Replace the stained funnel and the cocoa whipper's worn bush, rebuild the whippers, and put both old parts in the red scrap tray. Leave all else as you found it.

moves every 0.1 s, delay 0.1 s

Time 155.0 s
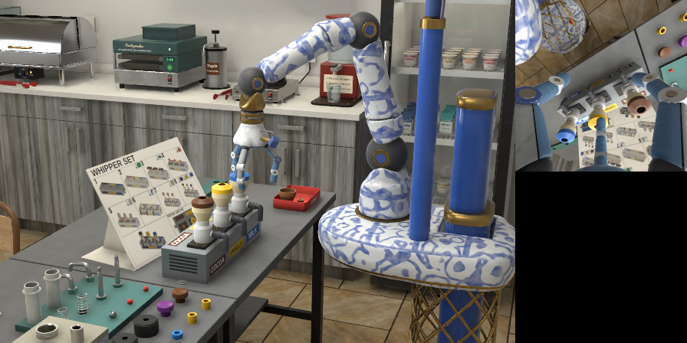C515 R496631705499600500401499485100t500442647i550529647m450529647e567538735

hold
hold
hold
hold
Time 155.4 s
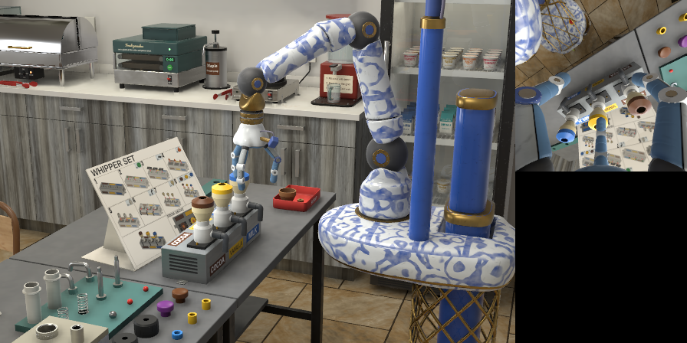C515 R496631705499600500401499485100t500442647i550529647m450529647e567538735

hold
hold
hold
hold
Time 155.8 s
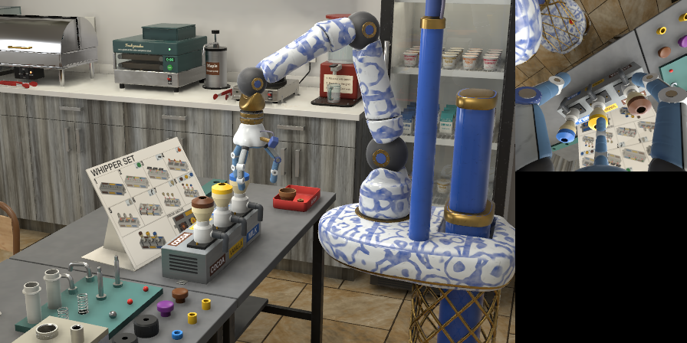C515 R496631705499600500401499485100t500442647i550529647m450529647e567538735

done
